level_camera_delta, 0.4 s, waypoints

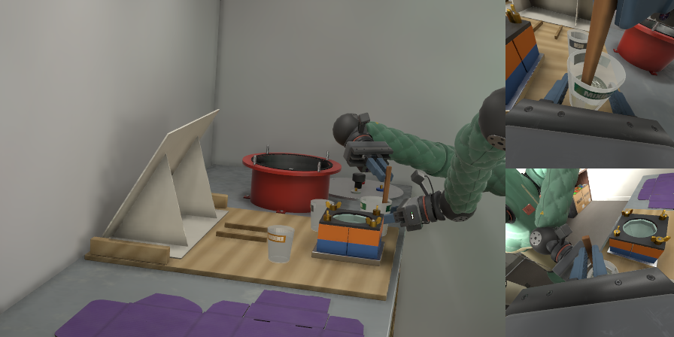R 347 416 1985, 35 37 -86, -93 0 -38, 11. L 330 525 1993, -89 32 31, 33 0 94, 67. Base. Camera 576, 1 21 98, 100 -7 0

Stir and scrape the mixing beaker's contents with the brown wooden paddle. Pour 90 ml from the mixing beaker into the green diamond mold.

R474501531500500500489 L500499501500500499497 B500500499
